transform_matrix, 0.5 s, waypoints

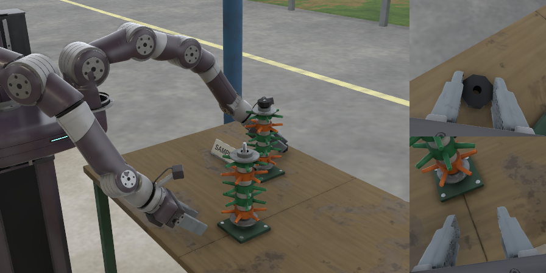R 429 278 87, 17 73 -66, 97 -22 0, 50. L 165 805 42, 55 55 -63, 70 -72 -1, 38. Base. Camera 1242 -243 731, -76 52 -40, 57 82 -2
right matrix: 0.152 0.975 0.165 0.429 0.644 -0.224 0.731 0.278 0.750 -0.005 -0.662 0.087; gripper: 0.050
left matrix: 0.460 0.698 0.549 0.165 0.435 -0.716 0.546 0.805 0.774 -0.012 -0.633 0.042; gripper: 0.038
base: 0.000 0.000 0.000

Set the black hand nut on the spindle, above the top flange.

left matrix: 0.486 0.595 0.640 0.126 0.354 -0.804 0.478 0.757 0.799 -0.006 -0.601 0.196; gripper: 0.028
